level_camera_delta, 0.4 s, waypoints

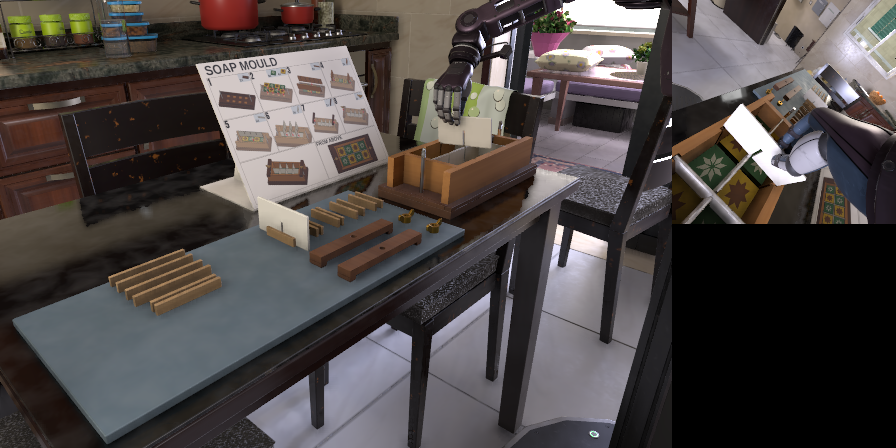R 251 263 1090, 2 100 -6, -56 -4 -82, 0, tips 12 32 104, 17 46 106, 3 44 105, -10 42 102, -23 41 92. Base. Camera 1166, 0 42 91, 100 1 0

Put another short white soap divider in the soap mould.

R501504501501502502499t500506498i500496498m500498499r500500500l500500500 B500500500
